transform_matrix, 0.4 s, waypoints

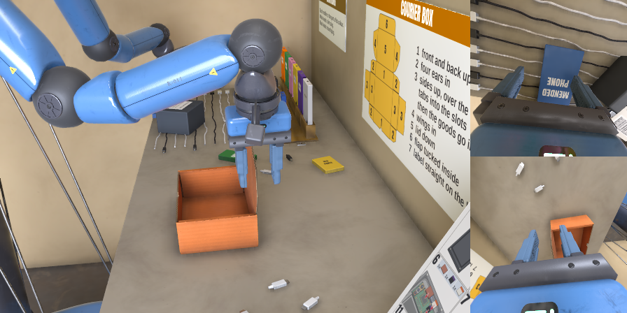R 606 -225 191, -3 18 -98, -97 -23 -1, 44. L 251 703 49, 24 6 -97, 23 -97 0, 94. Base. Camera 683 -981 557, -14 91 -40, 99 12 -6
right matrix: 0.227 -0.973 -0.034 0.606 -0.957 -0.229 0.177 -0.225 -0.180 -0.008 -0.984 0.191; gripper: 0.044
left matrix: 0.945 0.227 0.237 0.251 0.220 -0.974 0.056 0.703 0.244 -0.001 -0.970 0.049; gripper: 0.094
base: 0.000 0.000 0.000

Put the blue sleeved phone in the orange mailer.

right matrix: 0.218 -0.975 -0.039 0.606 -0.958 -0.222 0.181 -0.225 -0.185 -0.002 -0.983 0.191
left matrix: 0.949 0.243 0.203 0.235 0.238 -0.970 0.047 0.670 0.208 0.003 -0.978 0.039
